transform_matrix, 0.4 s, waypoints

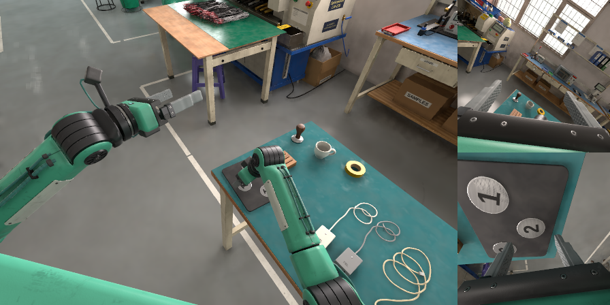R 633 71 46, 24 33 -91, -81 59 0, 72. L 537 217 447, 85 -53 -7, -46 -80 39, 110. Camera 131 19 752, 65 14 -75, 21 -98 0
right matrix: -0.539 -0.807 0.243 0.633 -0.735 0.591 0.331 0.071 -0.411 0.000 -0.912 0.046; gripper: 0.072
left matrix: 0.263 -0.463 0.846 0.537 0.297 -0.796 -0.528 0.217 0.918 0.390 -0.071 0.447; gripper: 0.110

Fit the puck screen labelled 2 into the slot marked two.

right matrix: -0.540 -0.806 0.242 0.633 -0.735 0.592 0.331 0.070 -0.410 0.001 -0.912 0.042
left matrix: 0.262 -0.464 0.847 0.537 0.296 -0.796 -0.528 0.217 0.919 0.389 -0.071 0.447
